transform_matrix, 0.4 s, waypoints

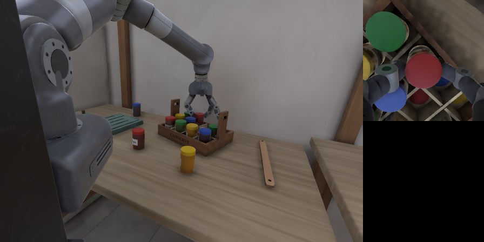R 633 -383 104, 18 -7 -98, -4 -100 6, 42, tips 0 -34 175, 30 95 176, 0 32 177, -30 95 176. Base. Camera -227 -222 364, 94 -8 -33, -7 -100 5
matrix: 0.982 -0.044 0.183 0.633 -0.031 -0.997 -0.070 -0.383 0.185 0.064 -0.981 0.104; gripper: 0.042; thumb: 0.000 -0.034 0.175; index: 0.030 0.095 0.176; middle: 0.000 0.032 0.177; ring: -0.030 0.095 0.176
base: 0.000 0.000 0.000

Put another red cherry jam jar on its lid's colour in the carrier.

matrix: 0.982 -0.034 0.186 0.633 -0.022 -0.997 -0.070 -0.382 0.188 0.065 -0.980 0.094; gripper: 0.028; thumb: 0.000 -0.009 0.167; index: 0.030 0.094 0.177; middle: 0.000 -0.004 0.162
